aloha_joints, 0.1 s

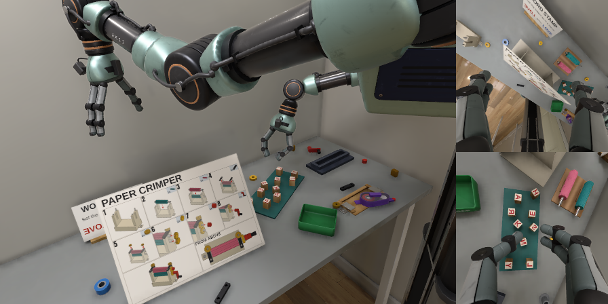R joints -23 46 103 66 -60 4, 365 -349 956, 22 39 -89, 97 -9 20, 28, tips 0 -23 146, 12 21 147, -12 21 147. L joints 62 -21 52 -11 -115 104, 639 40 1239, 0 0 -100, 0 -100 0, 126, tips 0 75 145, 12 -74 147, -12 -74 147. Torso joints 932. Base. Camera 132 526 1472, 37 -79 -48, -92 -38 -9
[1.086, -0.372, 0.899, -0.189, -2.006, 1.823, 1.00, 0.000, 0.075, 0.145, 0.012, -0.074, 0.147, -0.012, -0.074, 0.147, -0.406, 0.802, 1.797, 1.153, -1.053, 0.064, 0.22, 0.000, -0.023, 0.146, 0.012, 0.021, 0.147, -0.012, 0.021, 0.147, 0.932, 0.000, 0.000, 0.000]

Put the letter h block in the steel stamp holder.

[1.086, -0.372, 0.898, -0.189, -2.006, 1.823, 1.00, 0.000, 0.075, 0.145, 0.012, -0.074, 0.147, -0.012, -0.074, 0.147, -0.394, 0.729, 1.772, 1.108, -1.067, 0.055, 0.23, 0.000, -0.023, 0.146, 0.012, 0.022, 0.147, -0.012, 0.022, 0.147, 0.932, 0.000, 0.000, 0.000]
